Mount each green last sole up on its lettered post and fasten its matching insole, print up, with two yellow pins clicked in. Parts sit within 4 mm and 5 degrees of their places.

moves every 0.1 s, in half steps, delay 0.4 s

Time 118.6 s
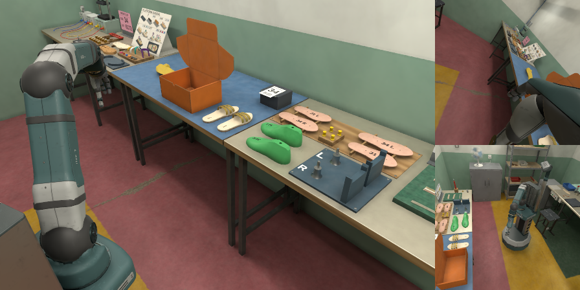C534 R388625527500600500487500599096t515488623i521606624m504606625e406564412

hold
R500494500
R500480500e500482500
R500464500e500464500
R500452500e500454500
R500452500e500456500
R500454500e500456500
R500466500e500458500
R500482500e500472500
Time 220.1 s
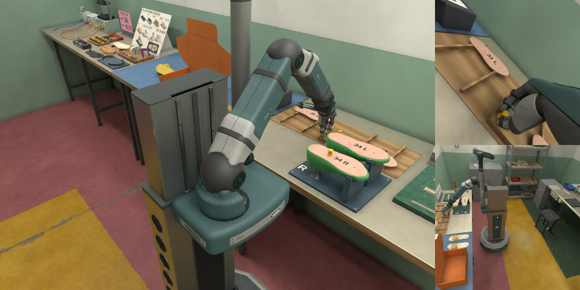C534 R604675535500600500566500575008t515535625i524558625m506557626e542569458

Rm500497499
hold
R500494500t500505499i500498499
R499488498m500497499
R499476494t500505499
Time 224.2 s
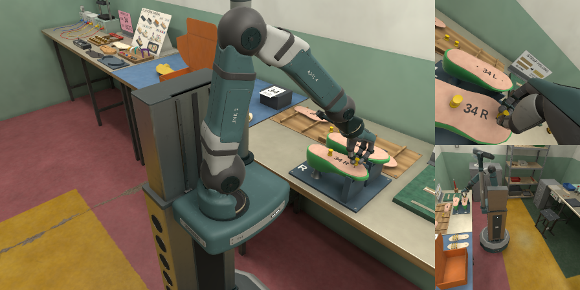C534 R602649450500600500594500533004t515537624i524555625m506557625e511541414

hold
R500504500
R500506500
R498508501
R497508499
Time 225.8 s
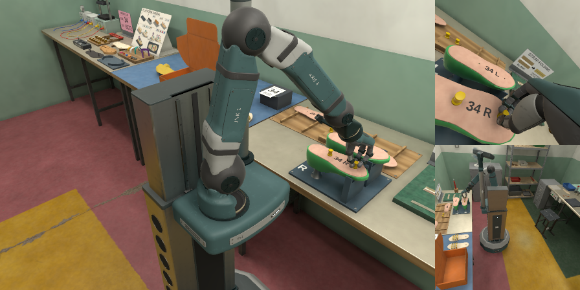C534 R602652450500600500594500533004t516537624i524555625m506557625e513541415

hold
R500500500t500503499i500498499m500498499
Rt500501500i500499500m500500501
Rt500498500i500502500m500502500
R498496501t500496500i500505500m500504500
R499490503t500490500i500511500m500509499
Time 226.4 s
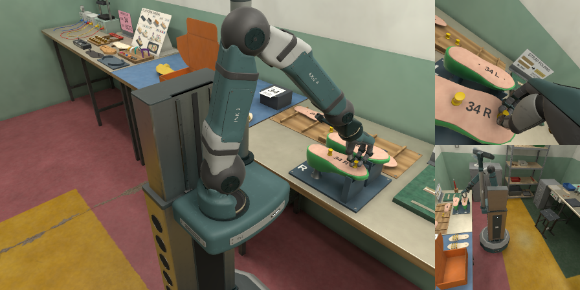C534 R602651451500600500594500533004t515537624i524555625m506557625e513541415

R498486505500498500500t500492500i500510500m500510499
R494480516498496501500m500506500
R493474532499492503500m500501500
R494470552499488503500
R497472568499484503500
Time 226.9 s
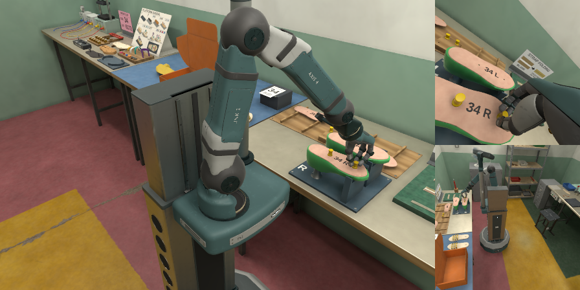C534 R602650451500600500594500533014t515532624i524560625m507562626e512541415

R503478588499480503500
R509488600499480503500
R517498608500480500500
R523504611500482500500
R526508612502484499500
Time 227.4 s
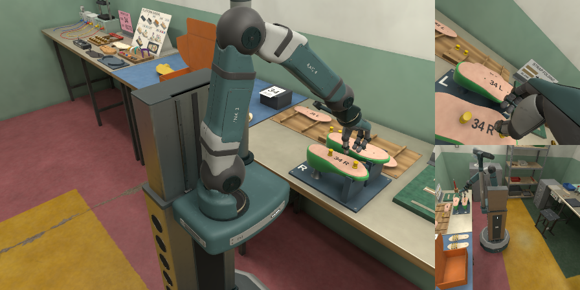C534 R601644459499600500592501540025t515527624i524567625m507567625e511541415

R527510611502484499500
R530512612502486499500
R529516610502486499500
R528526604501488497500
R526536599504490498500
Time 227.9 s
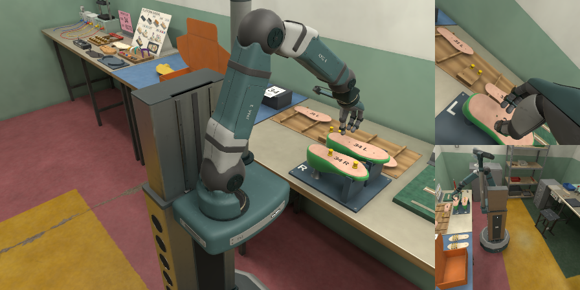C534 R606643488497600498582503557025t515527624i524567625m507567625e523545426

R525548592504492498500
R521558585504494498500
R517564572504494498500
R514566556503496496500
R510558539504498498500
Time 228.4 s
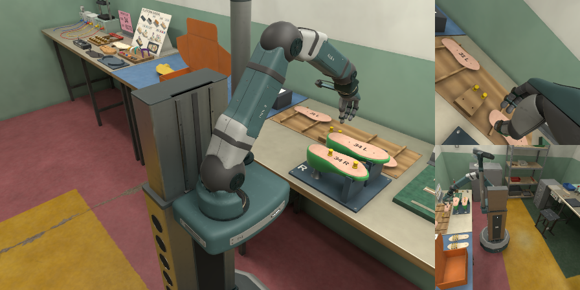C534 R614647513498600497575503566025t515527624i524567625m507567625e537556443

R509544527504498498500
R505530515
R500518504
R498508501
hold
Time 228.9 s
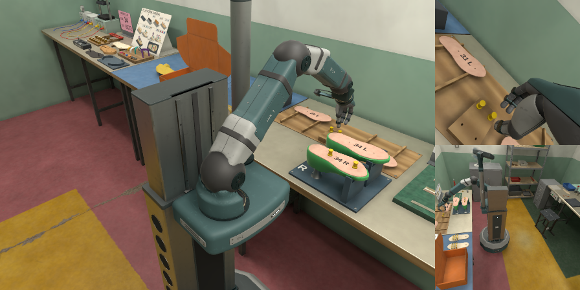C534 R619663532499600499571502570025t515527624i524567625m507567625e546571456

hold
hold
R502504499
R502512499
R502520499
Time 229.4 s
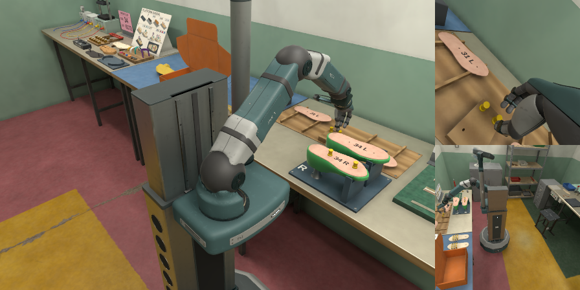C534 R620669535500600500571500571025t515527624i524567625m507567625e547574458

R499526498t500505500i500496500m500495500
R499522498
R499516498t500505500i500496500m500495500
Rt500505500i500496500m500495500
R500502500t500504500i500496500m500495500
Rt500504500i500495500m500495500
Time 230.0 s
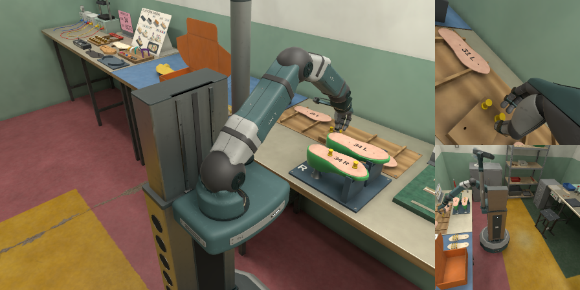C534 R620673535500600500571500571023t515528624i524566625m507566625e548575459

Rt500505500i500495500m500495500
Rt499500500i500495500m500499500
Ri500495500
Ri500495500m500500499
Rt500503499i499497500m500498499
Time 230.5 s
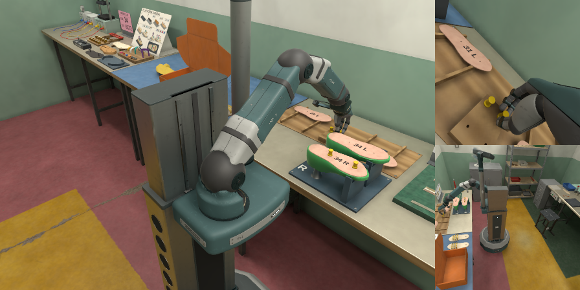C534 R620675535500600500571500571009t516535625i524560625m507558625e549576459

Rt501507498i499499499m500497499
Rt501508498m500496499
R502494499
R501488497i499498499
R500476491500502500500t500504499
